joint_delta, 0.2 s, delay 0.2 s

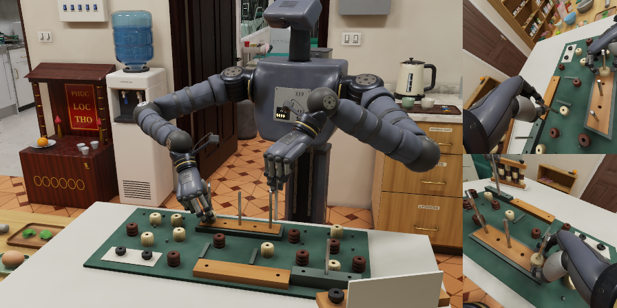R joints 67 50 -77 107 69 -46 45, 535 -95 53, -15 38 -91, 93 36 0, 29, tips 15 22 125, 24 65 126, 6 66 125, -10 43 56, -22 42 51. L joints 69 37 -50 104 61 -82 23, 583 115 196, 7 -4 -100, -85 53 -8, 0, tips 15 -37 124, 16 -55 125, 7 -45 63, -10 -43 56, -22 -41 51. Torso joints 678. Base. Camera 1492 432 630, -85 -40 -35, -43 90 -2

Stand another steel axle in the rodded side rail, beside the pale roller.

R512503508508510484504517t500491500i500513500m500512500r500500504l501498505 L518369426546364414715501t501489496i502511496m500500500r500500500l500500500 B500500500
